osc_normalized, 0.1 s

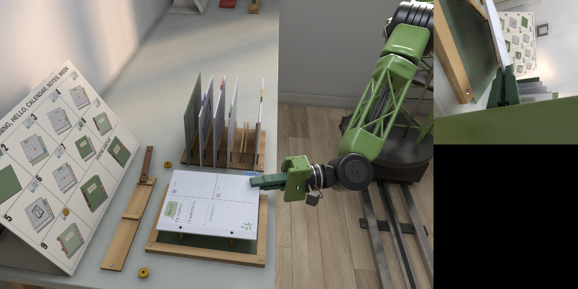R 1313 181 69, 84 -54 -4, 6 2 100, 3. Base. Camera 1727 563 659, -49 -59 -64, -77 64 1

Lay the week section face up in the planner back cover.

[-0.005, 0.004, -0.019, 0.000, 0.000, 0.000, 1.00, 0.000, 0.000, 0.000]
